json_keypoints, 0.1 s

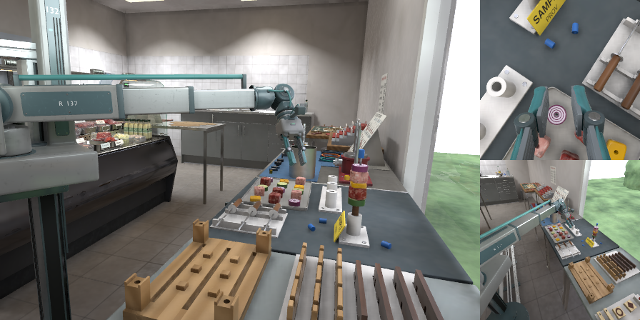R 531 673 975, 54 -24 -81, -41 -91 0, 24. Base. Camera 1110 -116 1167, -71 67 -20, 68 73 3
{"arm": {"points": [466.3, 701.8, 1072.3, 539.7, 692.4, 975.3, 521.7, 652.7, 975.3]}, "base": [0.0, 0.0, 0.000]}

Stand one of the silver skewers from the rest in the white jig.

{"arm": {"points": [491.8, 671.8, 1067.7, 548.8, 663.2, 960.2, 526.6, 625.5, 960.4]}}
